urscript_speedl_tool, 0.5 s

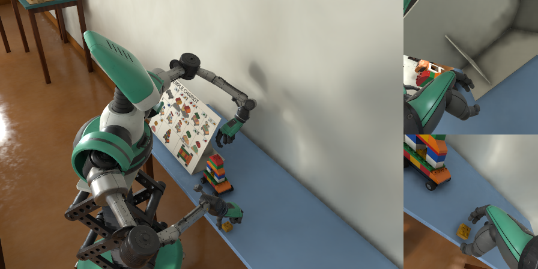R 133 1244 999, 0 100 -1, 81 1 59, 58, tips 15 10 124, 23 83 125, 6 83 125, -10 40 66, -21 39 59. L 144 1202 1436, -1 100 1, 88 0 48, 41, tips 15 -19 124, 24 -75 125, 6 -75 125, -10 -40 66, -21 -39 60. Base. Camera 1285, 2 63 78, 100 -3 0

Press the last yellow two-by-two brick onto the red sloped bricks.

speedl(in_tool([0.003, 0.007, 0.041, 0.00, 0.00, 0.00]), a=5) # right
rq_move(132) # right
set_thumb([0.000, 0.012, 0.000]) # right
set_index([0.000, -0.010, 0.000]) # right
set_middle([0.000, -0.009, 0.000]) # right
set_ring([0.000, 0.000, 0.000]) # right
set_little([0.000, 0.000, 0.000]) # right
speedl(in_tool([0.000, 0.000, 0.000, 0.00, 0.00, 0.00]), a=5) # left
rq_move(147) # left
set_thumb([0.000, 0.000, 0.000]) # left
set_index([0.000, 0.000, 0.000]) # left
set_middle([0.000, 0.000, 0.000]) # left
set_ring([0.000, 0.000, 0.000]) # left
set_little([0.000, 0.000, 0.000]) # left
set_base([0.000, 0.000, 0.000])
